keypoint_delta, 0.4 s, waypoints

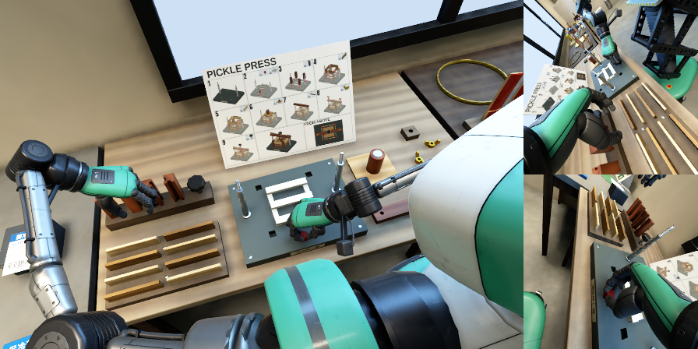R 38 747 345, 0 100 0, -96 0 27, 6, tips 12 40 121, 24 56 123, 3 66 127, -10 42 56, -22 41 51. L -337 597 354, -1 100 0, -97 -1 -23, 41, tips 15 -19 125, 24 -75 125, 7 -75 125, -10 -40 66, -21 -39 59. Base. Camera 796, -8 81 58, 100 10 0

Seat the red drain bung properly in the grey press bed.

R502507498495499504507499500t509535479i496485493m502468480r500501499l501500500 L500500502504501499495501498t500499499i500501500m499500500r500500500l499500500 B499500500
